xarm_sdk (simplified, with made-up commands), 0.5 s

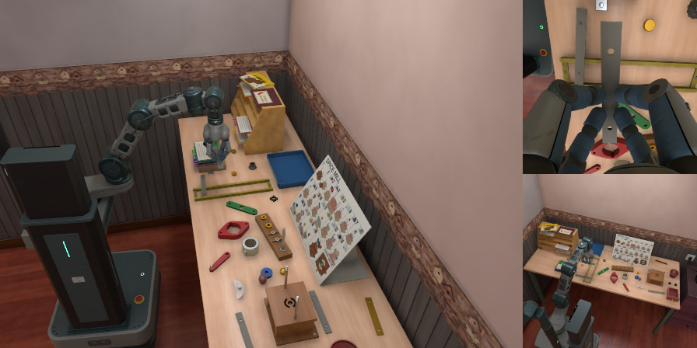R 51 -585 184, 0 0 -100, -60 -80 0, 19, tips 0 -19 158, 20 0 158, 0 20 159, -19 0 159. Base. Camera -1381 -583 1184, 79 -10 -61, -12 -99 1
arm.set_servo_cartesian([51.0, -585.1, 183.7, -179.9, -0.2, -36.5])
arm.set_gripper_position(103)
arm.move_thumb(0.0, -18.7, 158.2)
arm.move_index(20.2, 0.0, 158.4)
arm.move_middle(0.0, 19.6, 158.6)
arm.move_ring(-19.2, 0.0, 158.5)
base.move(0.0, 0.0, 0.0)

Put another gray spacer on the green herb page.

arm.set_servo_cartesian([172.1, -572.0, 181.0, -179.8, -0.4, -37.7])
arm.set_gripper_position(24)
arm.move_thumb(0.0, -0.8, 148.8)
arm.move_index(-5.7, 0.0, 143.6)
arm.move_middle(0.0, -5.3, 144.0)
arm.move_ring(5.8, 0.0, 143.9)
base.move(-0.2, 0.0, 0.0)
